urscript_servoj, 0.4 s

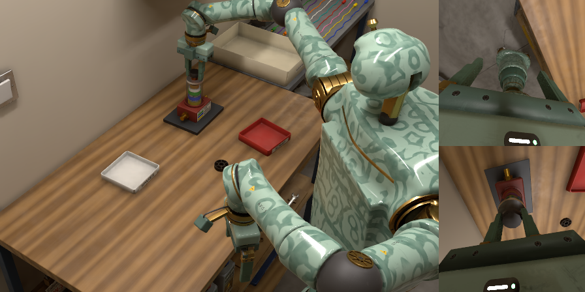R joints -3 109 -19 68 -84 85 79, 342 -693 176, 1 0 -100, -75 66 0, 36. L joints 123 30 -106 115 138 -94 108, 399 101 237, 0 0 -100, 0 -100 0, 110. Torso joints 335. Base. Camera 628 762 1118, -20 -74 -64, -97 22 4
servoj([-0.0505, 1.9045, -0.3343, 1.1908, -1.4694, 1.4789, 1.3725]) # right
rq_move(171) # right
servoj([2.1506, 0.5321, -1.8562, 2.0150, 2.4058, -1.6420, 1.8847]) # left
rq_move(0) # left
set_torso([0.335])
set_base([0.000, 0.000, 0.0000])

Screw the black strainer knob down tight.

servoj([-0.0519, 1.9047, -0.3325, 1.1911, -1.4698, 1.4800, 1.3630]) # right
rq_move(139) # right
